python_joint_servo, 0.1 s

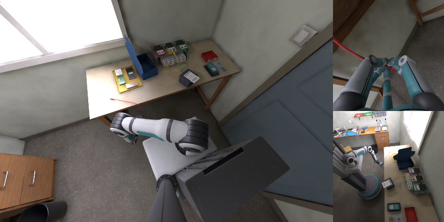R joints -51 96 79 -89 76 4, 512 168 611, 75 -62 -24, -10 26 -96, 14, tips 0 -12 145, 10 -3 144, 14 9 147, -13 10 146, -10 -2 145. Torso joints 684. Base. Camera -1 161 1610, 42 -21 -89, -44 -90 0
arm.servo_j([-0.884, 1.680, 1.386, -1.549, 1.327, 0.065])
arm.gripper.move(0.014)
arm.move_thumb(0.000, -0.012, 0.145)
arm.move_index(0.010, -0.003, 0.144)
arm.move_middle(0.014, 0.009, 0.147)
arm.move_ring(-0.013, 0.010, 0.146)
arm.move_little(-0.010, -0.002, 0.145)
torso.move(0.684)
base.move(0.000, 0.000, 0.000)

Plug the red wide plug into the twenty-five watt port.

arm.servo_j([-0.911, 1.558, 1.513, -1.491, 1.250, 0.102])
arm.gripper.move(0.000)
arm.move_thumb(0.000, -0.011, 0.145)
arm.move_index(0.010, -0.003, 0.145)
arm.move_middle(0.005, 0.008, 0.144)
arm.move_ring(-0.008, 0.009, 0.144)
arm.move_little(-0.009, -0.003, 0.145)
